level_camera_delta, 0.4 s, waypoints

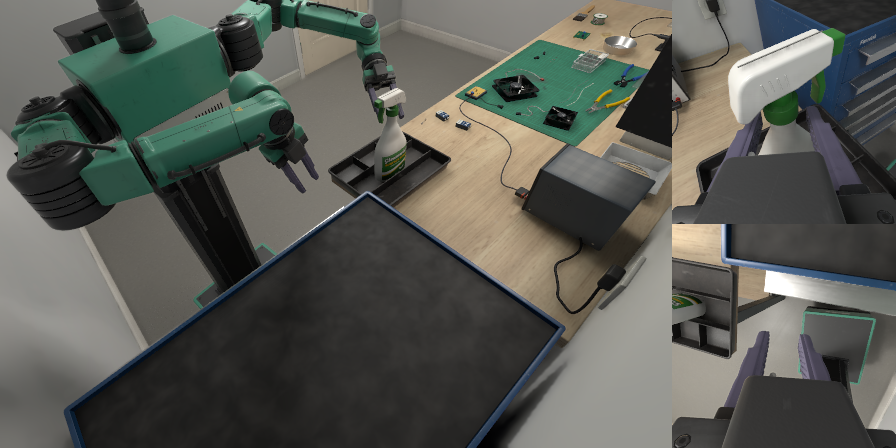R -106 514 556, 22 96 16, -69 27 -67, 30. L 98 549 826, 20 43 -88, -97 0 -23, 45. Camera 752, -7 76 64, 100 9 0

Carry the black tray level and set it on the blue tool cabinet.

R515538538507503491500 L505489550505496504500
